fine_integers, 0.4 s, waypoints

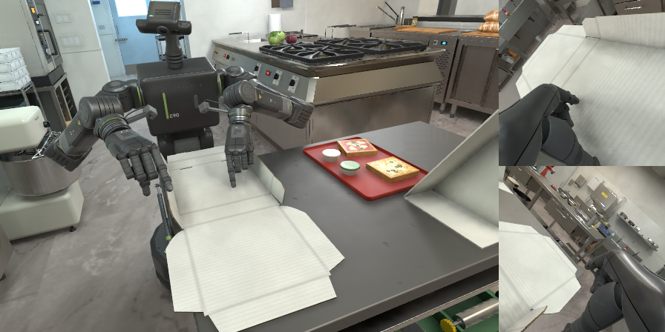R 741 -158 963, 43 13 -89, 81 39 45, 72, tips 15 -12 123, 15 106 124, 6 44 75, -10 40 66, -21 39 60. L 571 56 862, 0 -1 -100, -92 40 -1, 73, tips 15 14 123, 15 -105 124, 6 -43 74, -10 -40 66, -21 -39 60. Base. Camera 1316 -151 1279, -84 28 -46, 35 94 -6
74074,-15820,96343,15065,23563,5085,7208,1533,-1240,12292,1497,10570,12366,617,4366,7451,-962,4013,6605,-2129,3899,5965,57107,5596,86240,17199,-26280,103,7280,1516,1366,12251,1502,-10480,12395,615,-4348,7414,-956,-4016,6638,-2137,-3874,5977,0,0,0

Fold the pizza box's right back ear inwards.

78353,-16492,97095,15735,22779,6011,7198,1543,-1180,12326,1485,10571,12340,618,4367,7461,-967,4011,6613,-2087,3951,5967,60628,5581,85437,17415,-26136,-44,5833,1544,910,12370,1602,-10687,12351,616,-4357,7478,-957,-4016,6645,-2118,-3877,5987,-4,-5,5
